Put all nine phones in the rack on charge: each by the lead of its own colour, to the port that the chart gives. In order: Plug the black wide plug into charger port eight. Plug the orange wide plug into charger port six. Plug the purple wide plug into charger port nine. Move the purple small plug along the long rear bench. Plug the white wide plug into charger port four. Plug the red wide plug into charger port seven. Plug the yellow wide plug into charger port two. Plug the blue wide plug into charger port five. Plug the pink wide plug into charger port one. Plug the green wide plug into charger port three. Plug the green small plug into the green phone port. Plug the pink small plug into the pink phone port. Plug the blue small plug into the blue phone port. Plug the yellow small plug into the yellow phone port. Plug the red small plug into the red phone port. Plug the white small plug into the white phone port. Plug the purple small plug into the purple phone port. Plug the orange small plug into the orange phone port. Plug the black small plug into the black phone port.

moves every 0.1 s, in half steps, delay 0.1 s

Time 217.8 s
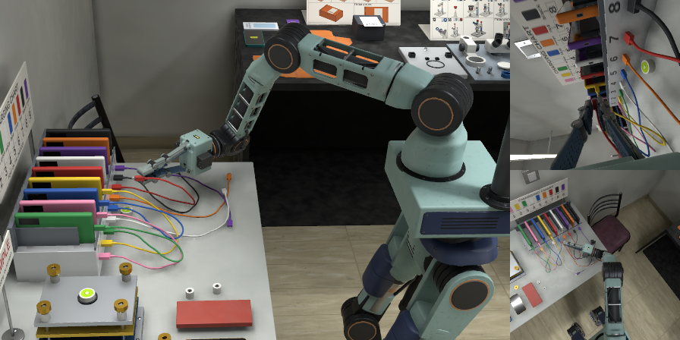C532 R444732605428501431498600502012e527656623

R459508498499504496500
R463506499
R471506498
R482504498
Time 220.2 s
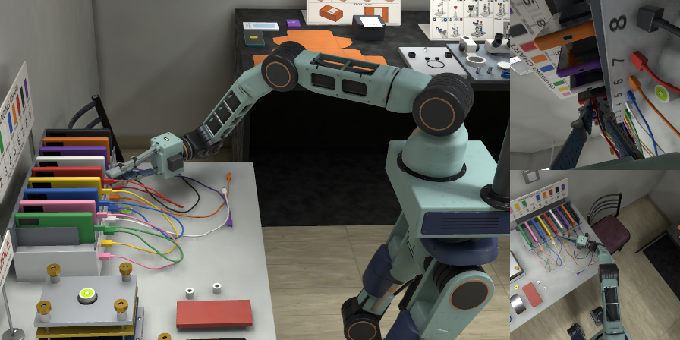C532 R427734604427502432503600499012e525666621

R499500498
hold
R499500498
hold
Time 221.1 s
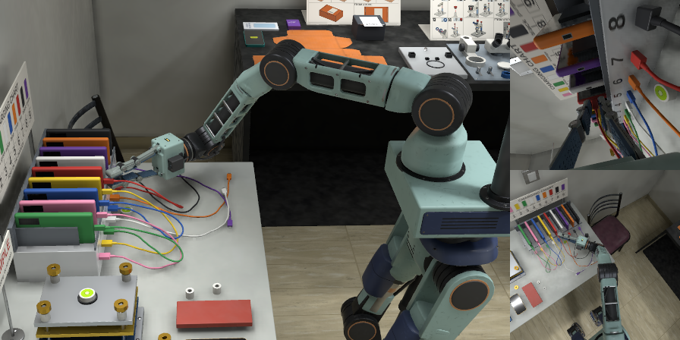C532 R427734604426502433503600500023e525664620

hold
hold
R517498511500500500508
R545498528504502499500
R559496538509506497500
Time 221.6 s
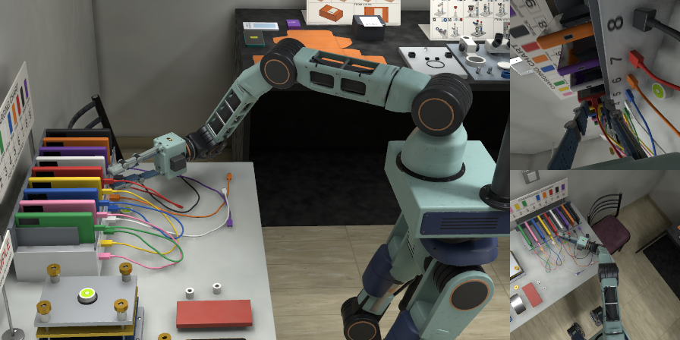C532 R430734606426502433503600500032e525663621

R554494531515510494500
R541494519521514492500e505422483
R532494512526516488500
R526494507529518487500
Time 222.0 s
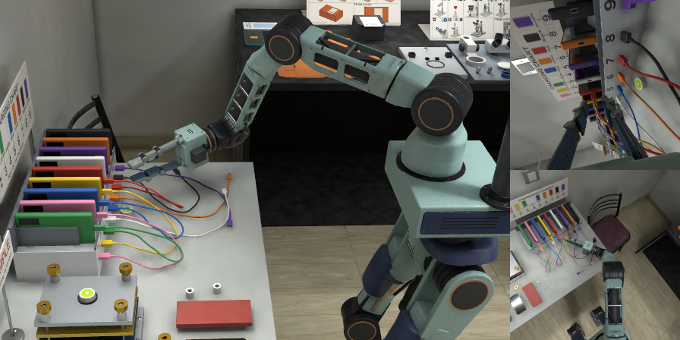C532 R441733612420514442509599512032e527649622

R524494506529518485500
R525494504529516485500
R525494504528516483500
R525494504527518481500
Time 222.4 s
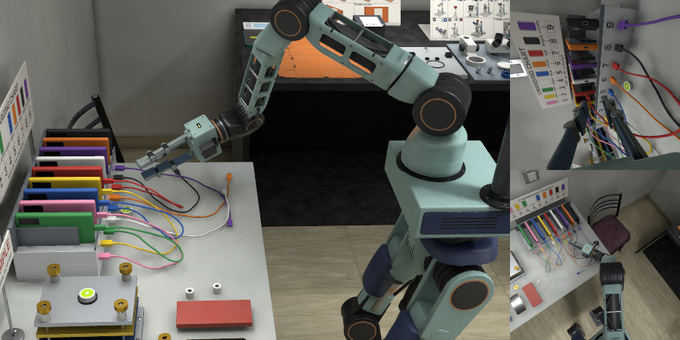C532 R446732613416534458522593531032e529631613

R524492502527518480500
R526492501526516478500
R529492502524516478500
R529492504525516476500e527444430
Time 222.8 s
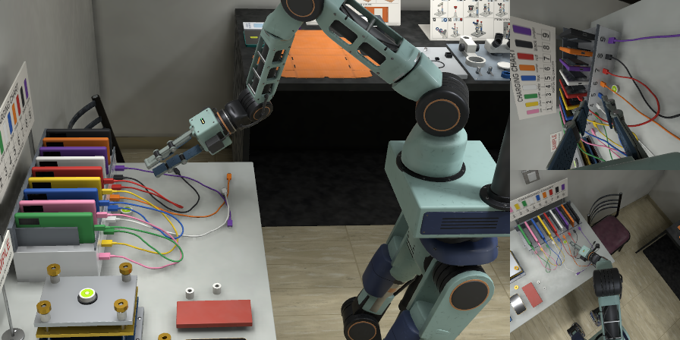C532 R452730614418553477540580544032e534616601

R530494502523516475500
R532492501522518473500
R535492502522518473500
R539494501520518473500
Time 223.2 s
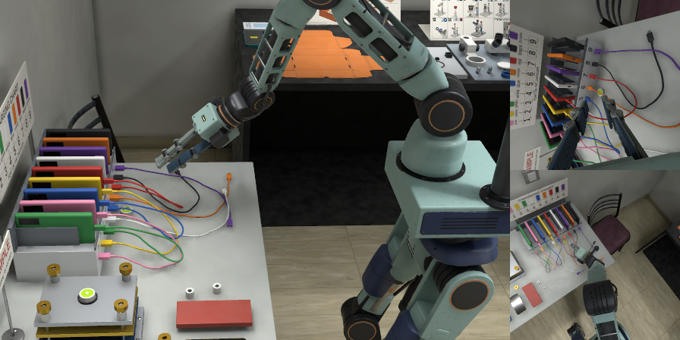C532 R459728614428570498559563550032e540604587

R542496504518520474500
R546498504518520474500
R551502505519522476500
R556510503521522477500e510506407
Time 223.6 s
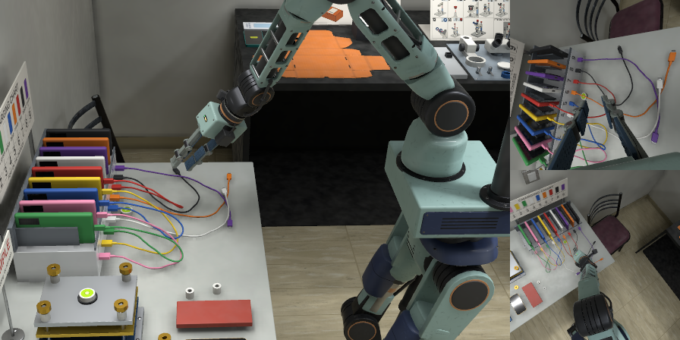C532 R469728615444581517577543548032e547598576

R560514501523524481500e504524383
R558518502524524485500e500544368
R555524503527524488500
R546528502531522491500
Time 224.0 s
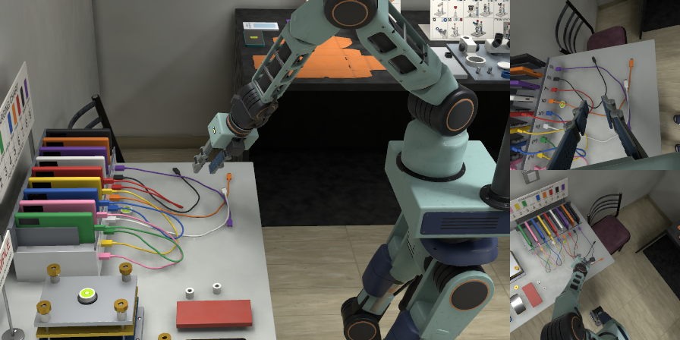C532 R482731616460583539589525539032e549601554

R541532502531522491500
R536536504531520491500e495584412
R525540504530518489500e487576443
R515542505527518488500e477570468
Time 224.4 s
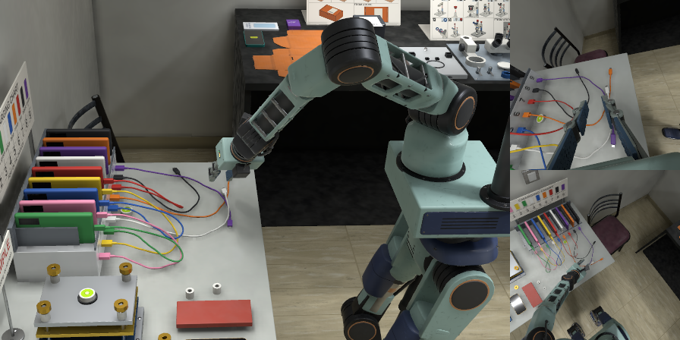C532 R491738616473573562595511529032e548618530

R511546507524516489500e469564490
R507538506516512492500e471544502
Re484522504
R500504500
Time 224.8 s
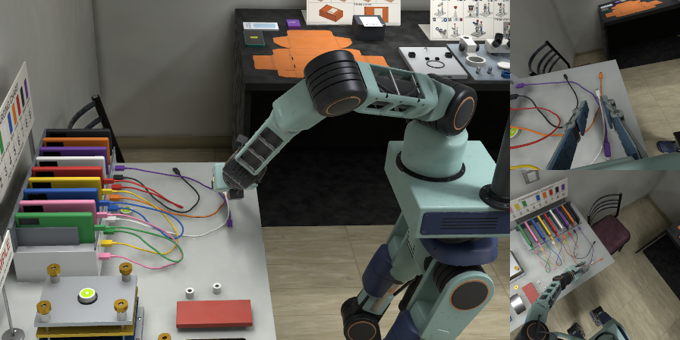C532 R493746618485564575598500519032e543631527

hold
hold
R493508533502498499482
R485516568504498500500
